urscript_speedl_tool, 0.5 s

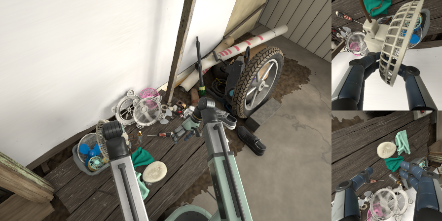R 151 959 481, -37 88 -28, -83 -45 -33, 60, tips 0 -39 146, 12 38 146, -12 38 146. L -172 861 453, -16 89 43, -89 6 -45, 0, tips 0 0 142, 12 -12 146, -12 -14 145. Camera 1340, 7 82 56, 100 -8 0

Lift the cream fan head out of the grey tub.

speedl(in_tool([-0.024, 0.088, 0.034, -0.51, 0.19, 0.40]), a=5) # right
rq_move(131) # right
set_thumb([0.000, 0.000, 0.000]) # right
set_index([0.000, 0.000, 0.000]) # right
set_middle([0.000, 0.000, 0.000]) # right
speedl(in_tool([0.060, 0.000, -0.084, 0.21, -0.16, -0.54]), a=5) # left
rq_move(255) # left
set_thumb([0.000, 0.000, 0.000]) # left
set_index([0.000, 0.000, 0.000]) # left
set_middle([0.000, 0.000, 0.000]) # left
